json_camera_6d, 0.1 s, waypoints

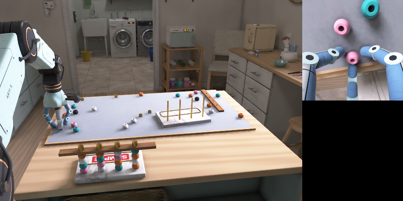R -372 98 1060, 1 92 39, -60 32 -74, 33, tips 0 -24 146, 21 12 147, -21 12 147. Base. Camera 516, -1 -92 -38
{"arm": {"position": [-0.372, 0.098, 1.060], "rotation": [0.802, 0.223, -0.554, -0.597, 0.319, -0.736], "gripper": 0.033, "thumb": [0.000, -0.024, 0.146], "index": [0.021, 0.012, 0.147], "middle": [-0.021, 0.012, 0.147]}, "base": [0.000, 0.000, 0.000]}

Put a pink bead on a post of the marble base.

{"arm": {"position": [-0.372, 0.098, 1.059], "rotation": [0.802, 0.216, -0.556, -0.596, 0.315, -0.738], "gripper": 0.019, "thumb": [0.000, -0.018, 0.146], "index": [0.013, 0.008, 0.147], "middle": [-0.014, 0.008, 0.147]}, "base": [0.000, 0.000, 0.000]}
